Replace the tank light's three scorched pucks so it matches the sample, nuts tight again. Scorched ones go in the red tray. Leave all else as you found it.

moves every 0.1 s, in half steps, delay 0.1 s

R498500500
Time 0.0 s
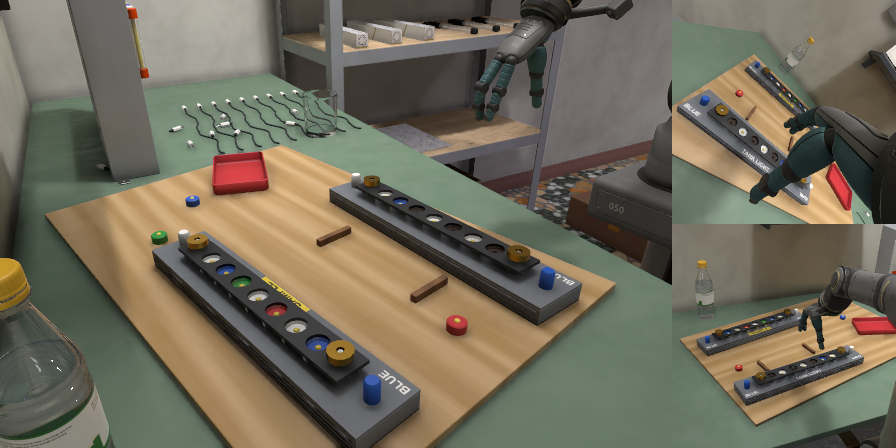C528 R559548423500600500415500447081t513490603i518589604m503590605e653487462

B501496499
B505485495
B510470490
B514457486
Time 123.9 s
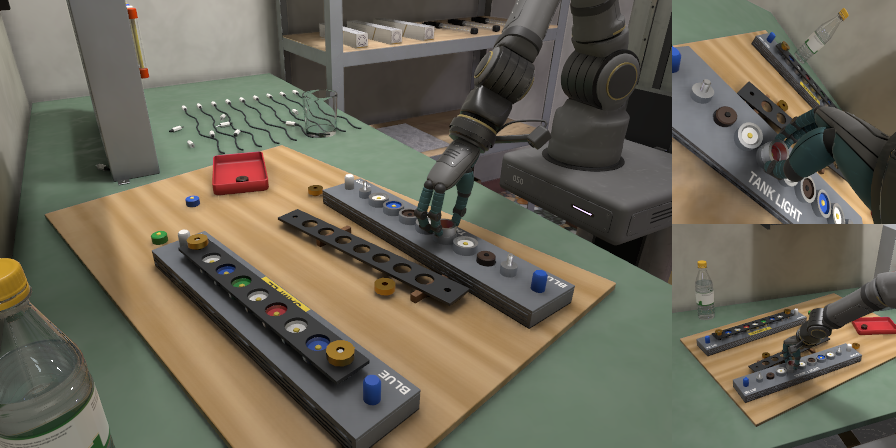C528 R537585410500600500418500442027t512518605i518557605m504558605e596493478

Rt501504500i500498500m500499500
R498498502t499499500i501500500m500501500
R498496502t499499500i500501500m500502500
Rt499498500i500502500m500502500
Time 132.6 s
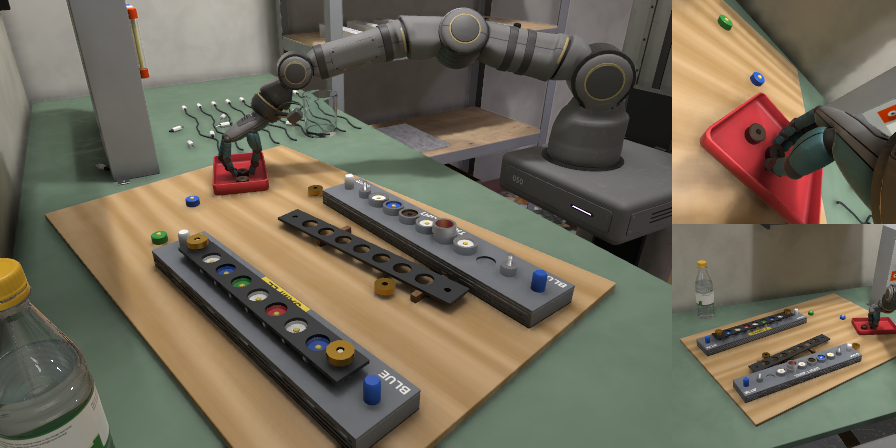C528 R451593485493600501403494477021t513520605i518554606m504554605e556537501

R500462498t500495500i500507500m500506500
R502448492t500491500i500511500m500511500
R507444474t500493500m500509500
R511450451
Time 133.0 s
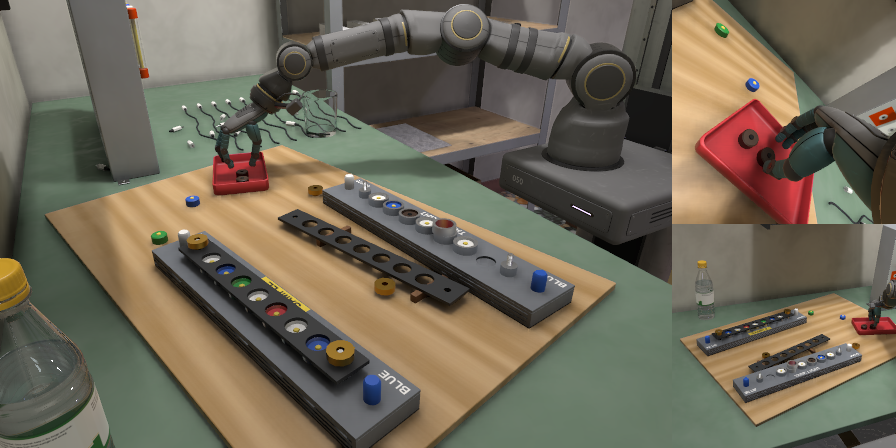C528 R451587485493600501403494477032t513516605i518561606m504561606e557535501

R518468421500498498500t500499500e507472478
R520484401500498496500
R522496387
R524498384500498496500
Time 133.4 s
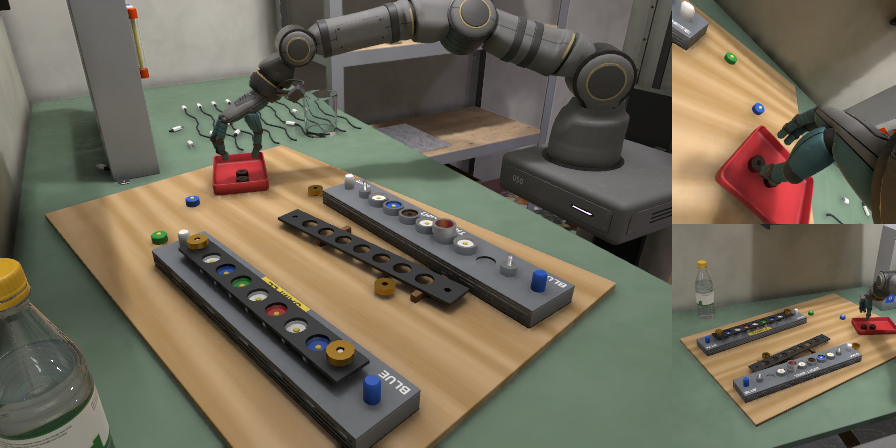C528 R454581473494600500403494477041t513512605i518566606m504566606e558530496

R523498383500498494500
R524498384500498494500
R524500386500498494500
R522500391
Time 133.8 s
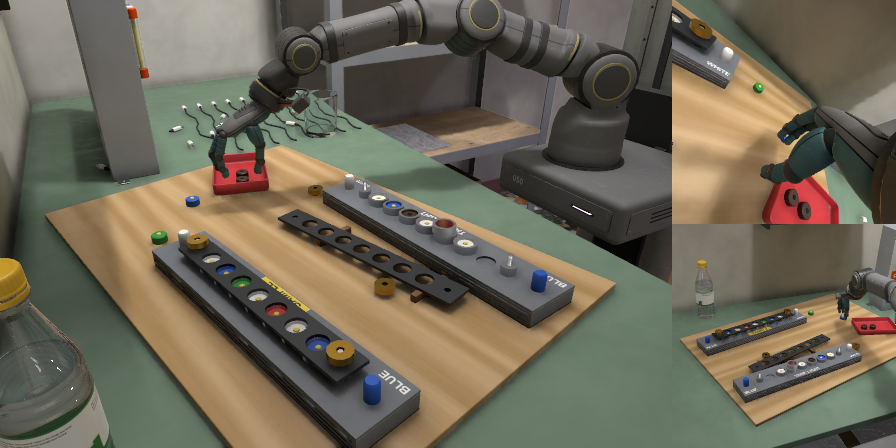C528 R458580452497600500403498476041t513512605i518566606m504566606e558529486

R517500411498498496500
R512500435
R508500465500498498500
hold
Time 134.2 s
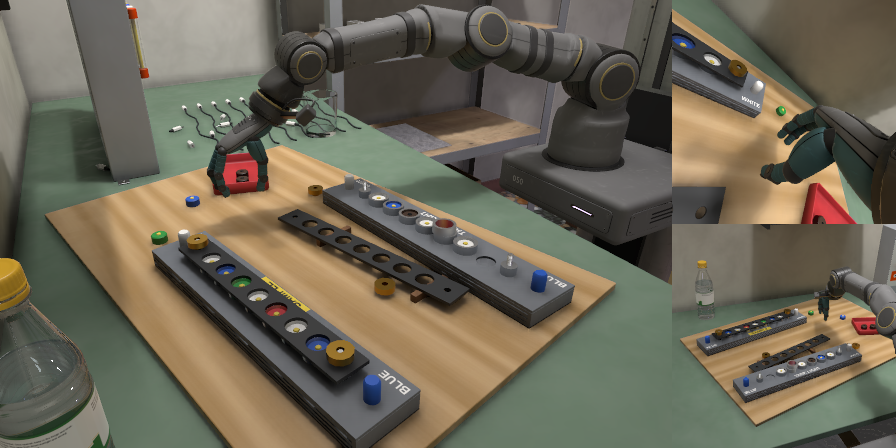C528 R461581435500600500403500475041t513512605i518566606m504566606e558534475

hold
hold
B500499500
B500491500
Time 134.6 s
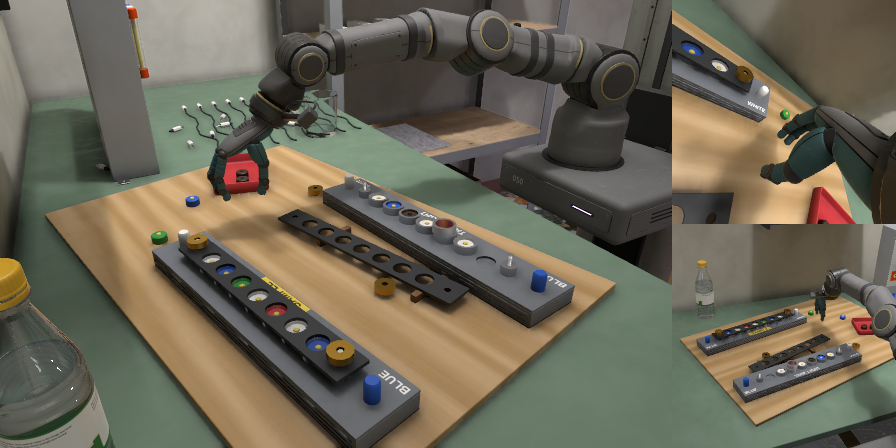C528 R462581433500600500403500474041t513512605i518566606m504566606e558535474

B500476500
B500460500
B500448500
B500444499
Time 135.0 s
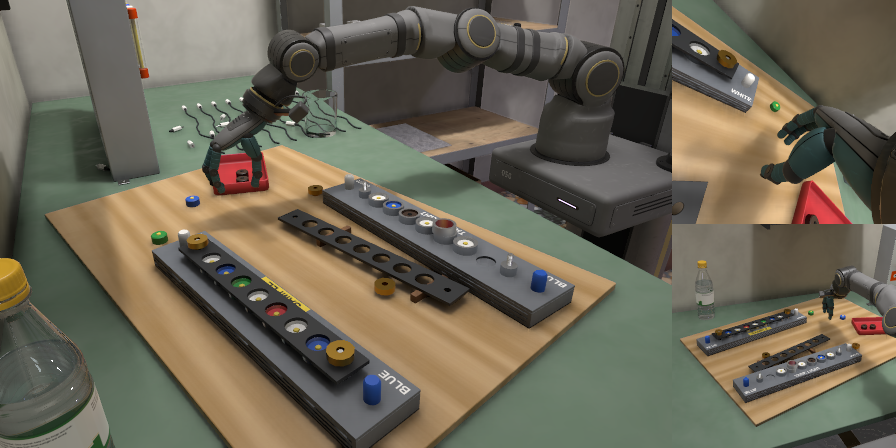C528 R457581443500600500403500474041t513512605i518566606m504566606e555535482

B500448499
B501458500
B501474500
hold
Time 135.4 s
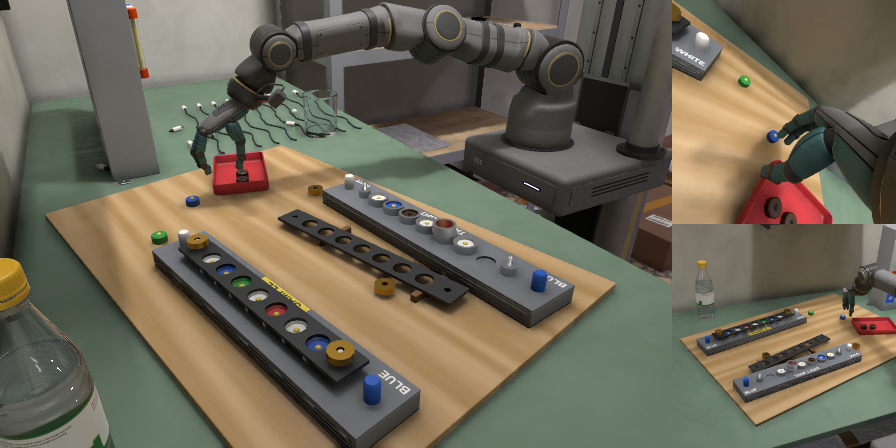C528 R448581461500600500403500474041t513512605i518566606m504566606e545535500

hold
hold
hold
hold
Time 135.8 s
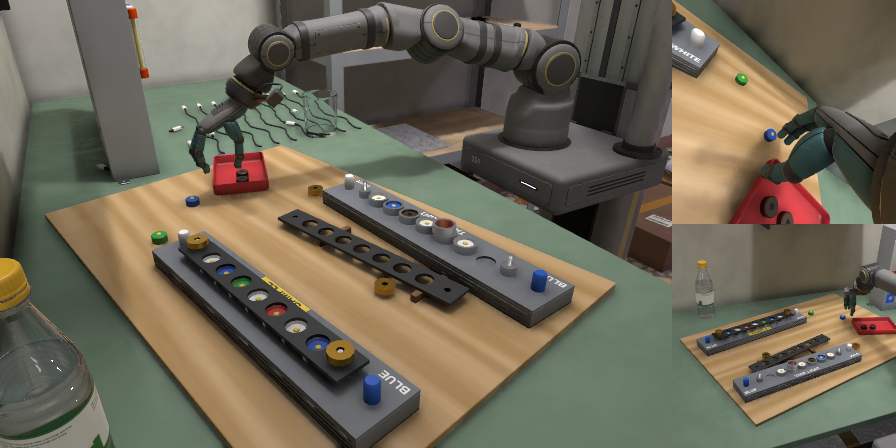C528 R448581461500600500403500474041t513512605i518566606m504566606e544535503

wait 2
Rt507509500i499508500m500506500
Rt506509500i499507500m500507501
Rt506513498m500507501
Rt505514496i500503500m500508500
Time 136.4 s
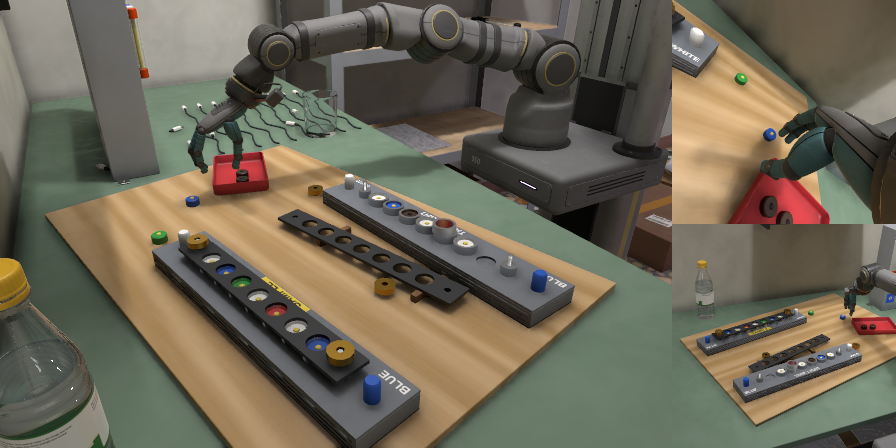C528 R447581461500600500403500474041t517518605i517571606m504571606e544535503

Rt505514496m500508500
Rt504513495i500502500m500508500
Rt503513494i500502500m500508499
Rt503513493m500508499
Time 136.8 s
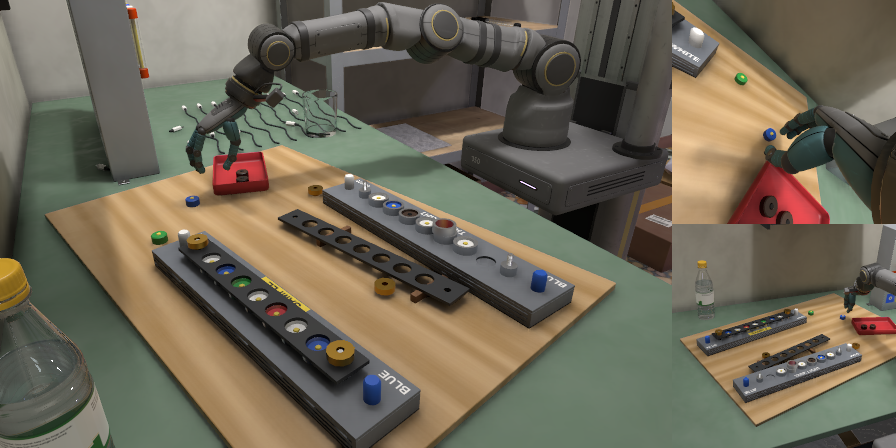C528 R447581462500600500403500474031t523533601i517574606m504580606e544535503

Rt502512493m500507499
Rt502511492i500501500
Rt501511491
Rt501510492i500501500m500501500
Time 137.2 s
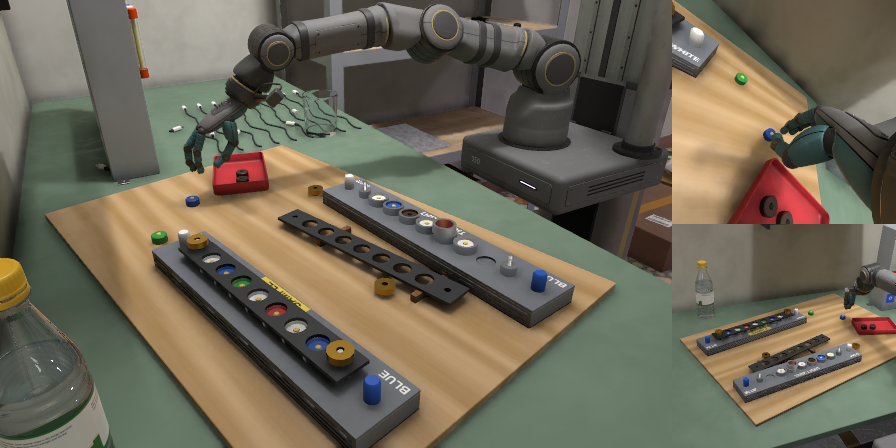C528 R447581462500600500403500474022t526548593i517576606m503588605e544535503

Rt500508493i500501500
R498502500t500506495
R492514498498500506500t502507493i500501500
R484530495497500512500t503508492
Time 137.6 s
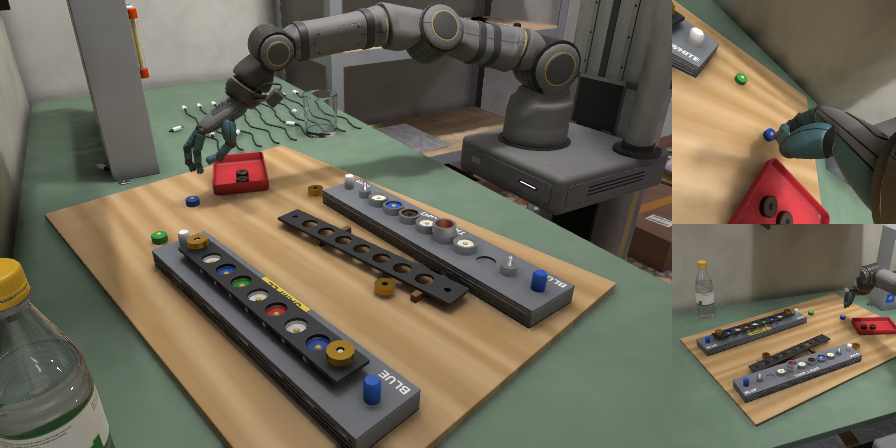C528 R447581462500600500403500474012t527559584i517577606m503589605e544535502

R475544491495500518500t502508493i500501500
R471552490495500518500t503505495
R473556490495500518500t504502497i500501500
R480554493495500514500t505501498
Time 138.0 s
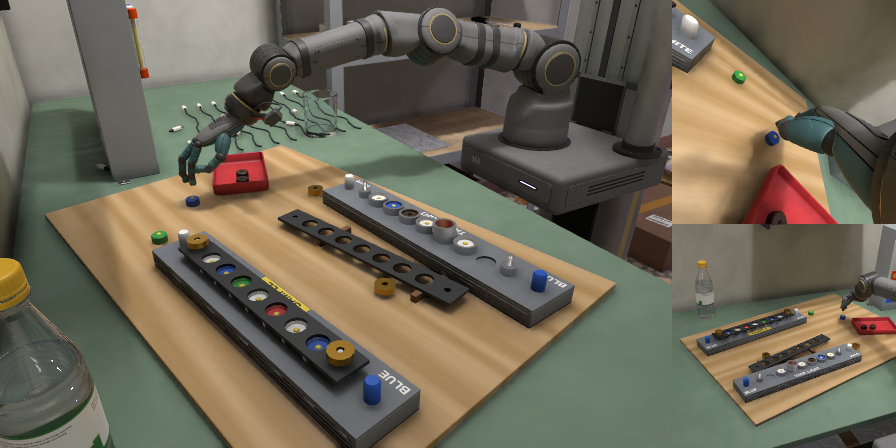C528 R443588460491600498404491474004t530567576i517578606m503589605e543537503

R498542496498500504500t506500498i500501500
R514524499502500492500t506500498
R534508504507500480500t506500498
R546502505508500471500t505501497
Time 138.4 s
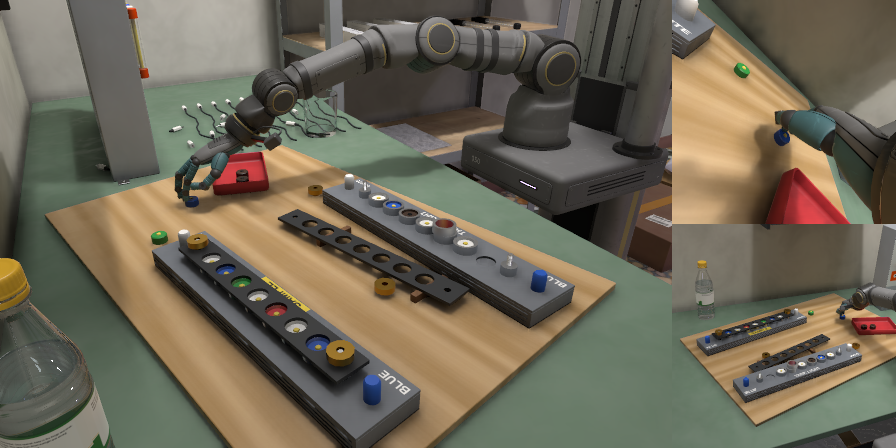C528 R442595459486599496404486475006t537568573i517582605m503589605e543539502

R556502507507500476500t503502496i501497501
R563506508t502503496
R561510511t501503495i502497501m500499500
R553510509i502497501m500498500
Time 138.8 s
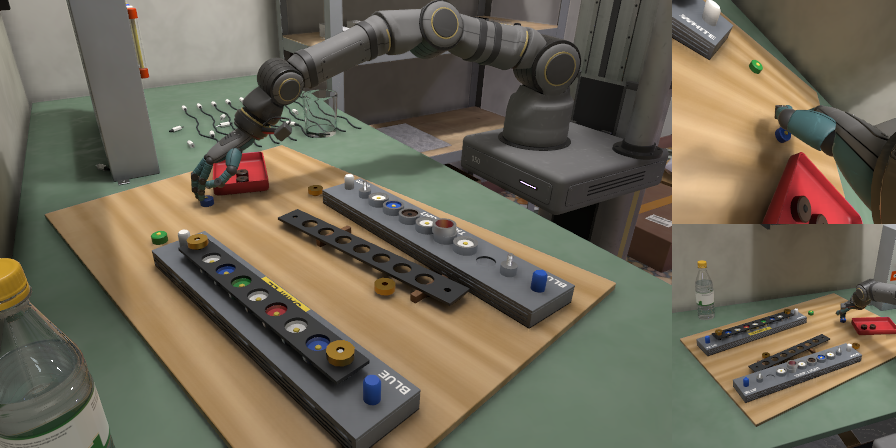C528 R450594460497600499403497475006t542570569i518586604m503590605e545531505

R534510506t501502496m500497501
R516508503t500502497i500497502m500497501
R492498498t500501497i499497501m500496501
R472486494t500501498i498497501
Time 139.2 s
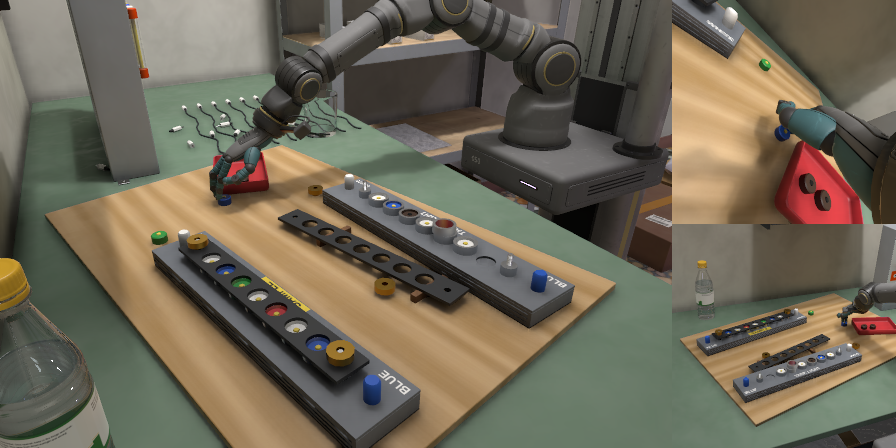C528 R457594461497600499403497475004t544572565i519588604m504590605e548523507

R459474490i497497501
R459466490t500500499i497497501m500501500
R474472494t500500499i499500500m500503499
Ri501505498
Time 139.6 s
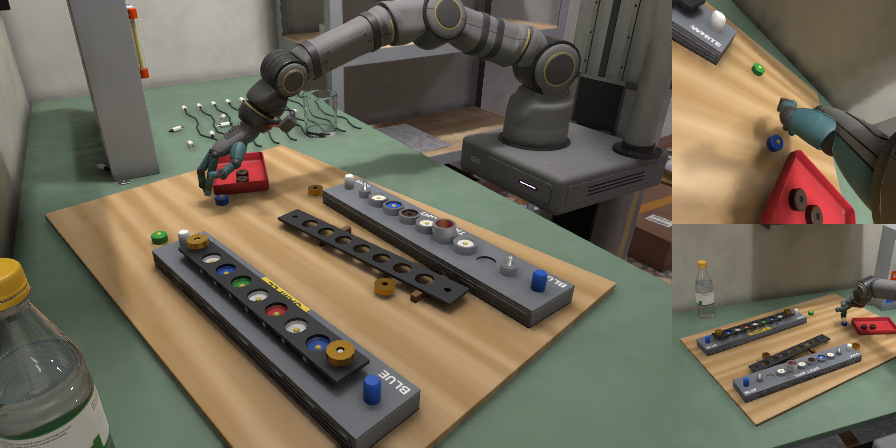C528 R451590459499600500403499475000t544573563i516584606m504587606e545530504

Ri502506498
Ri502503499
Ri501499501
Rt505496505m500494500
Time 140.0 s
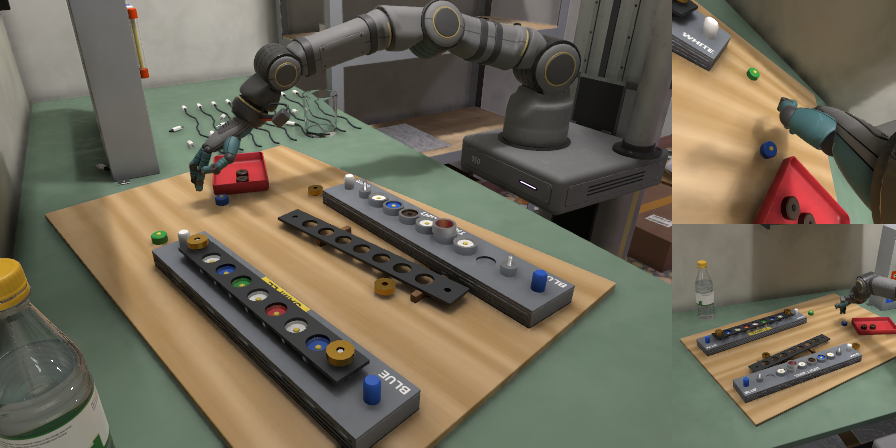C528 R450588459500600500403500475003t543573562i517588604m504589605e544533503

Rt510493507i501493502m500492501
Rt510493507i501496501m500492501
Rt510492506i500497501m500492500
Rt510491505i500498500m500492500
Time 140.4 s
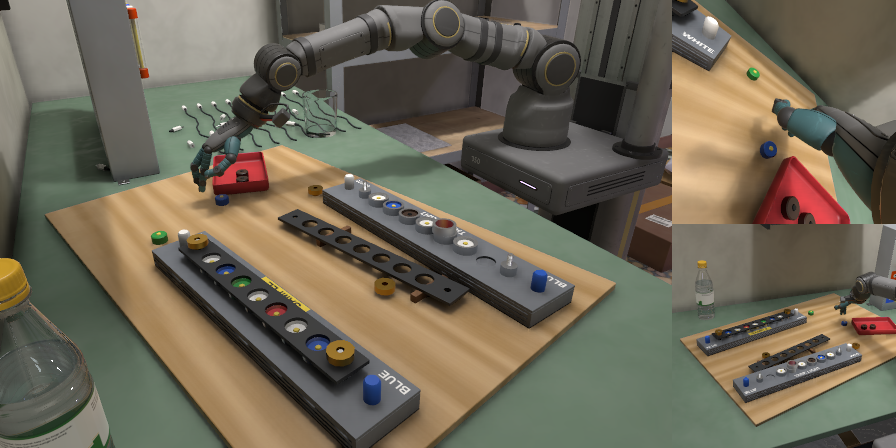C528 R450588459500600500403500475002t551568568i518583606m504582606e544533503

Rt509491505m500492500
Rt509490505i500499500m500493500
Rt509489504i500497500m500493499
Rt508489503i500496500
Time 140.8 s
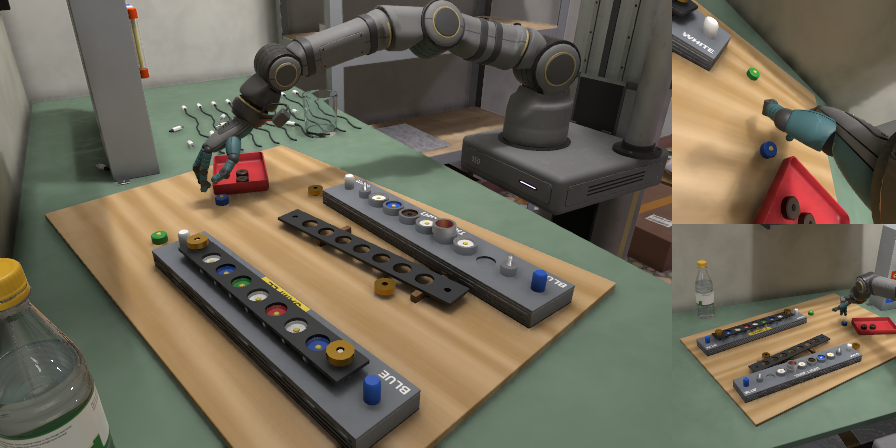C528 R450588459500600500403500475007t562558574i518581606m504573606e544533503

Rt506491502m500497500
Rt505492501i500496500
Rt503493501i500496500
Rt502494501i500496500
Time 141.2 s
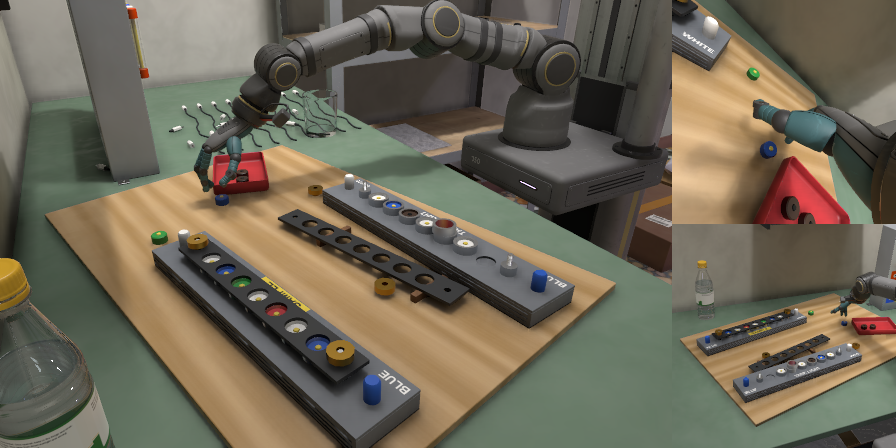C528 R450588459500600500403500475013t571546577i518576606m504568605e544533503

Rt501495501i500497500
Rt496488508i500503499m500498500
R498504502500502500500t477477521i500498499
R498510502t453474525i500493499
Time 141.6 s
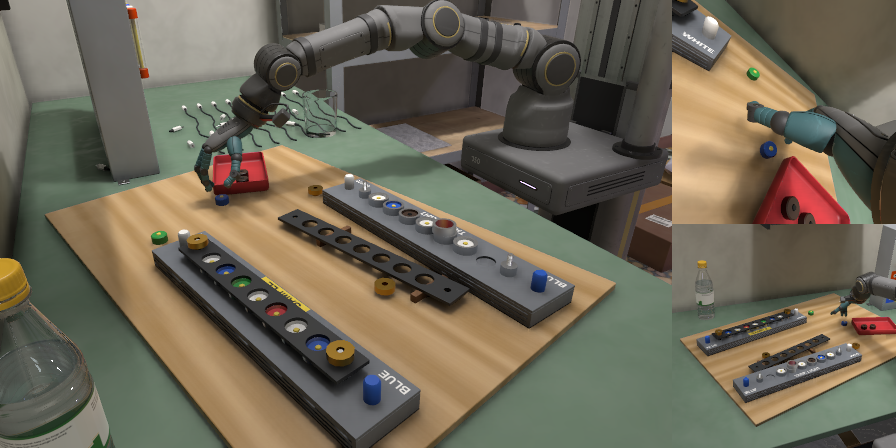C528 R450588459500600500403500475019t572539579i518573606m504568605e544533503

Rt446472518i499501500
Rt462486507i499501500m500498499
R500500500t480490501i500497500m499500500
Rt493501499i500496500m500501500
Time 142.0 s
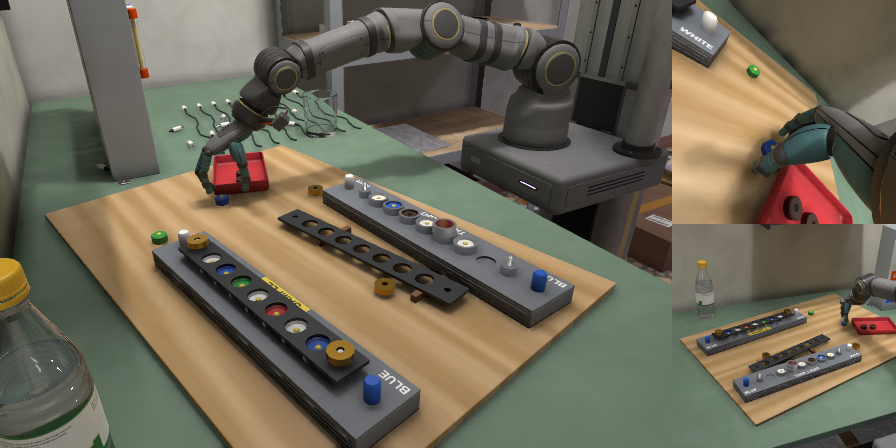C528 R449590459500600500403500475048t519508605i518572606m504566605e544533503

Rt498504500i500495500
Rt499500500i500499500m501500500
Rt500502500i500494500m500498500
R500496500i500499500m499500500
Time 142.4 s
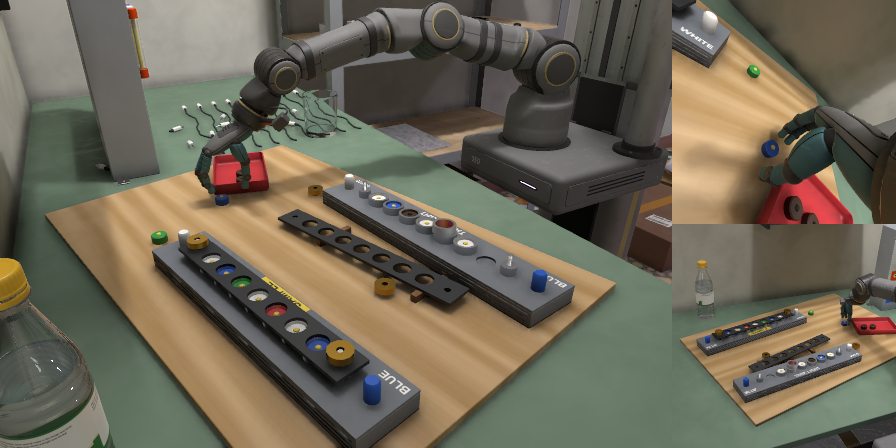C528 R449590459500600500403500475045t513509605i518567606m504566605e544534503

R500476500i500498500m500499500
R498456500t500508499i500496499m500498500
R496448500500498500500t500503500i500501500m500501500
R494458498500494498500t500501500
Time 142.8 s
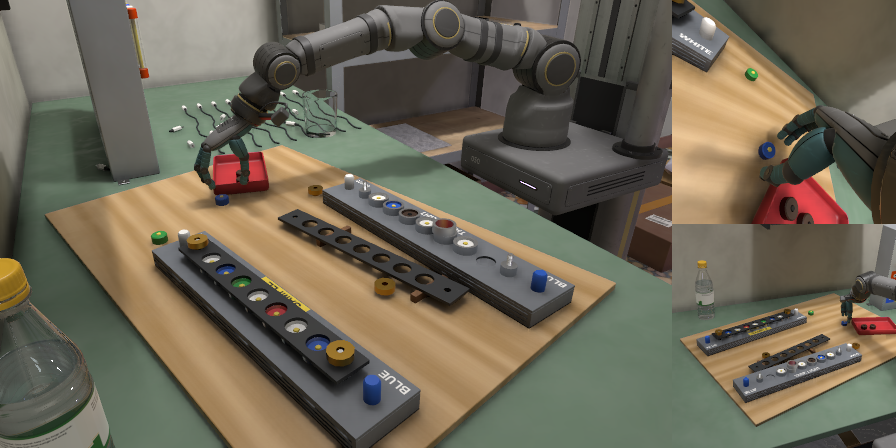C528 R449586459500600500403500475041t513511605i518564605m504565605e544533502

R494476498
hold
hold
hold
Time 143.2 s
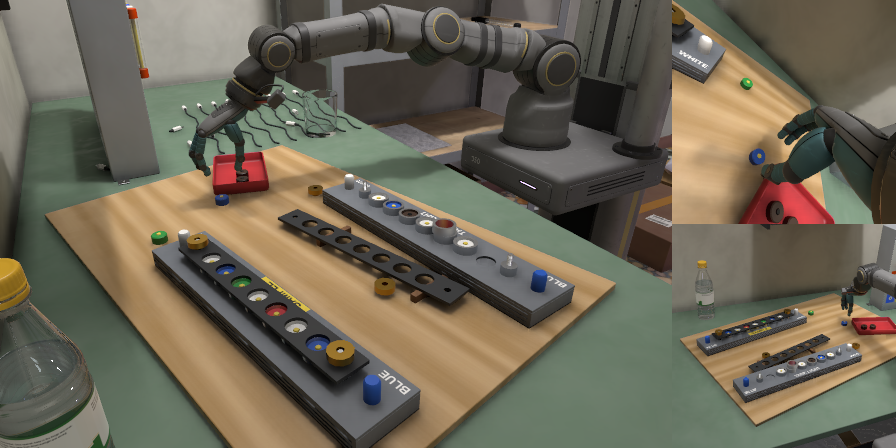C528 R448581459501600500404500473041t513513605i518566606m503566605e544536501

R508512504502500502500t500497500i500503500m500502500
R516528505t500492500i500509500m500508500
R525544509t500487500i500514500m500513500
R526552506t500483500i500516500m500517500
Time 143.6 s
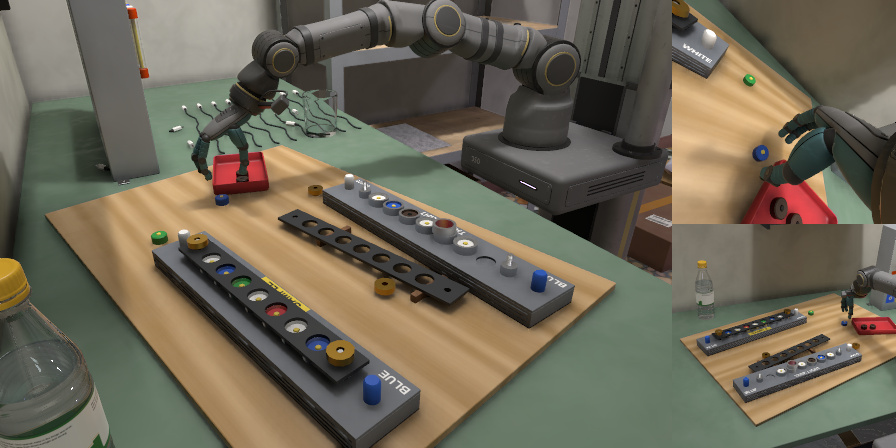C528 R450584459500600501404500473051t513508605i518571606m503571605e545532502

R522552507t500484498i500515498m500516500
R516548505
R520532507
R526518506e509474518
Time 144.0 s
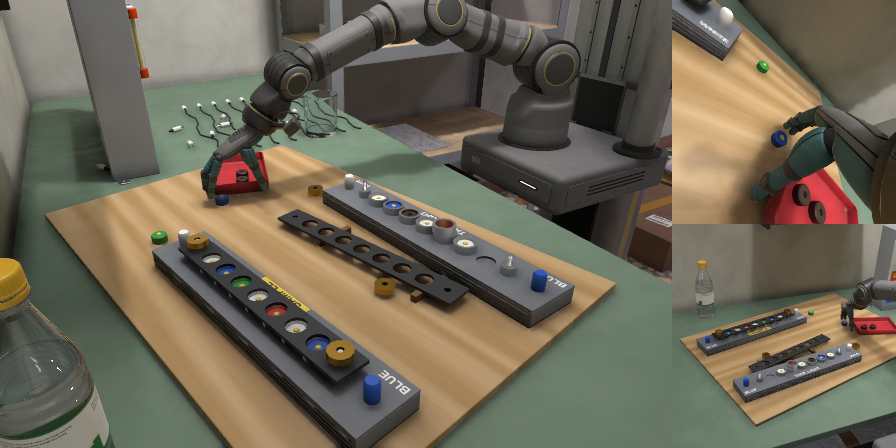C528 R454593460500600501404500473081t513491604i518588604m503589605e546527505

R524504507i500501500e509474516
Rt500499500
R498496500
R490496499
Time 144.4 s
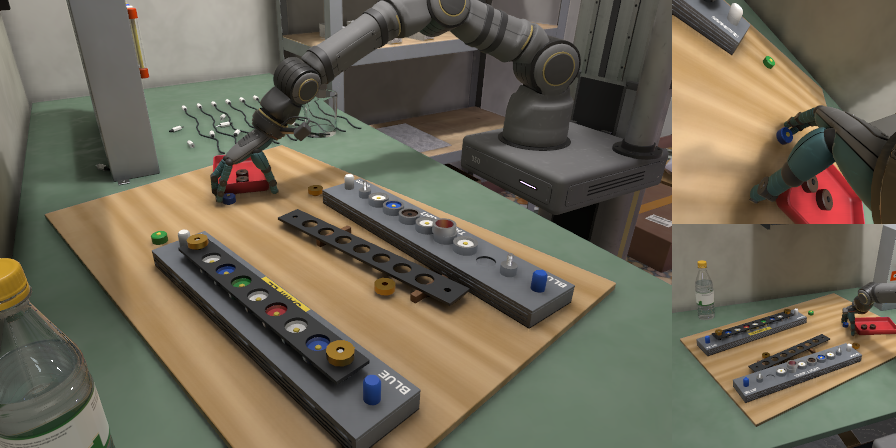C528 R457595461500600501404500473081t513489603i518590604m503589605e547524507

R490496499
hold
hold
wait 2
R500478500t500508501i500494501m500497500
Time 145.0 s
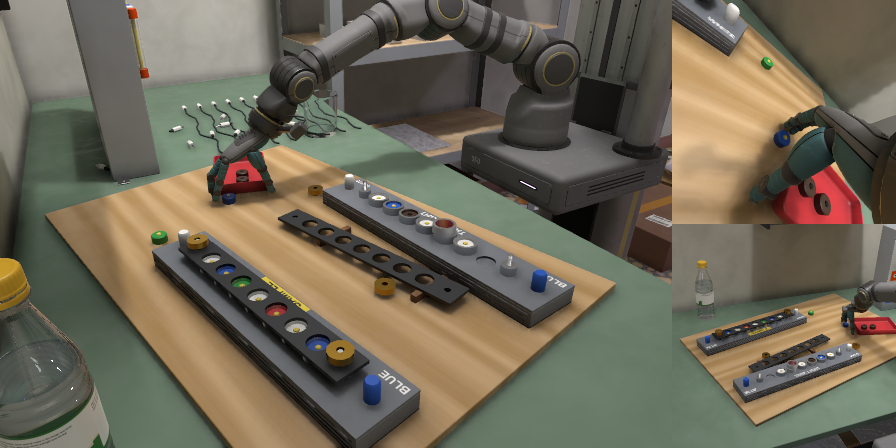C528 R456594461500600501404500473081t513489603i518589604m503589605e546525507

R496456498t500513501i500488501m500492500
R488434497t500516501i500485501m500488500
R480432495500504500500t500513500i500488500m500488500
R469460492t500511500i500488500m500488500
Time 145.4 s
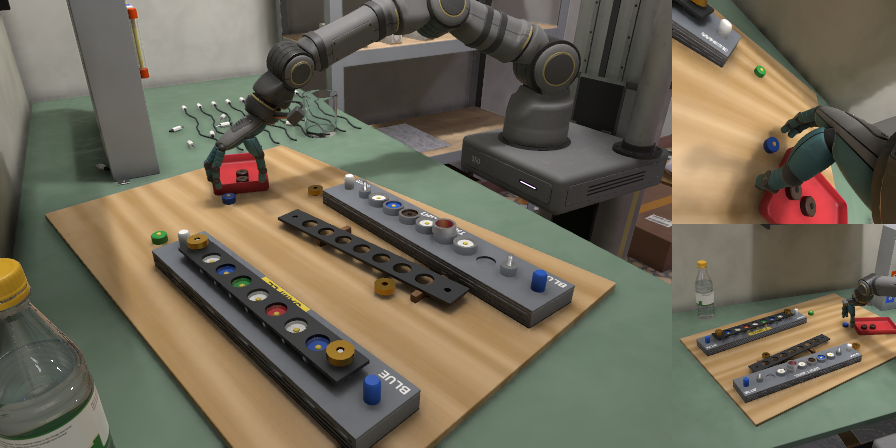C528 R455586460500600501404500473062t513503604i518576605m503580605e547524507

R465498490500506500500i500495500m500488500
R472534494i500495500m500495500
R484546497t500501500i500499500
R494534500t500505500i500497500m500501500
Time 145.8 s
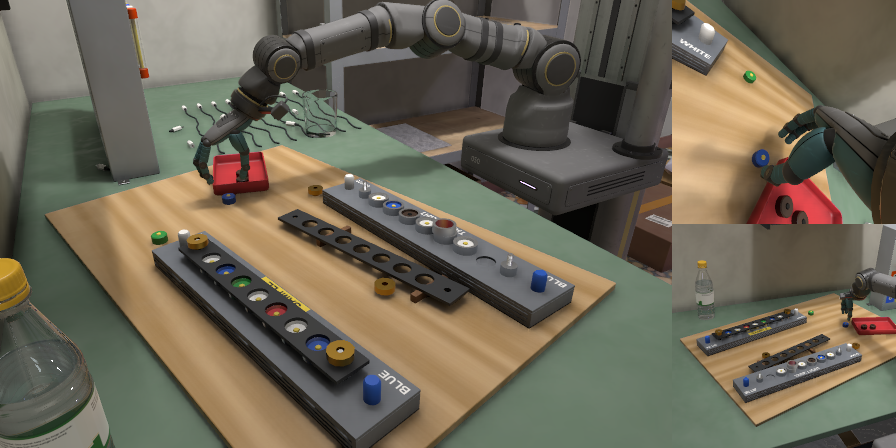C528 R449586459500600501403500476044t513512604i518567605m503569605e545532502

R498516500t500501500i500499500m500497500
Rt500504500i500497500m500498500
Rt500499500i501500500m500498500
Ri500501500m500499500
R500500502t500502500i500497500m500497500
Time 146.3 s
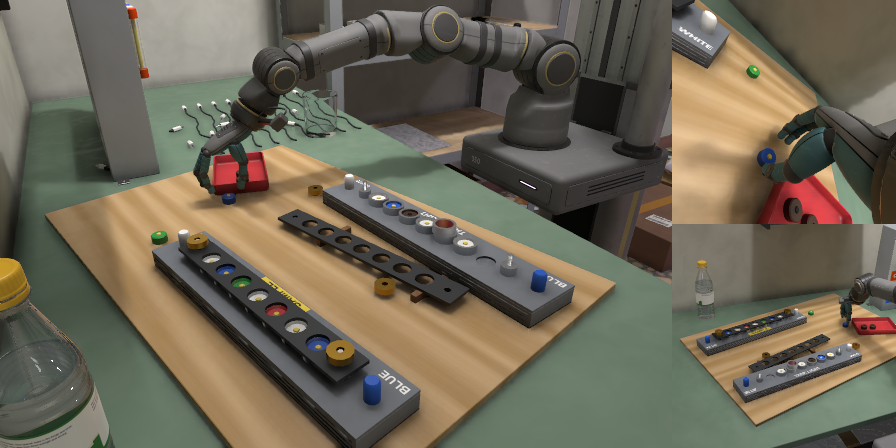C528 R449590459500600501403500476040t513514604i518565605m503567605e544535502

R500510502t500504500i500495500m500495500
R500520504498500500500i500495500m500495500
R500526504t500504500i500495500m500495500
R500526504t500504500i500495500m500495500
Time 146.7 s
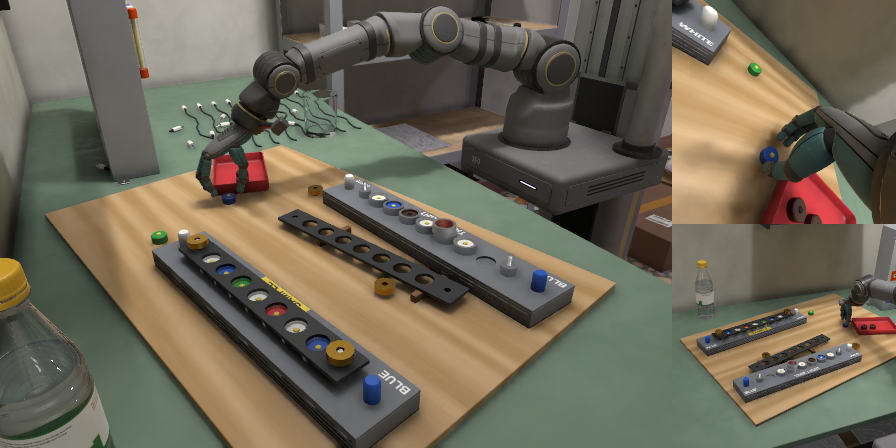C528 R449592459500600500403500476032t513517604i518561605m503562605e544535502

Rt500504500i500495500m500495500
R500508500t500504500i500495500m500495500
Rt500504500i500495500m500495500
Rt500504500i500494500m500495500
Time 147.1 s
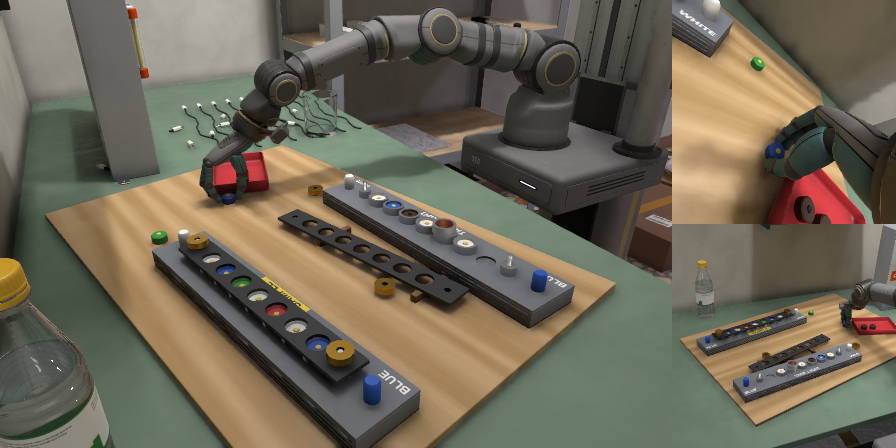C528 R449595459500600500403500476022t513521605i518555606m503556605e544536503

Rt500499500i500499500m500495500
Rm500494500
Rt500505499i500495499m500499499
R500498500t501512498i499492498m500499499
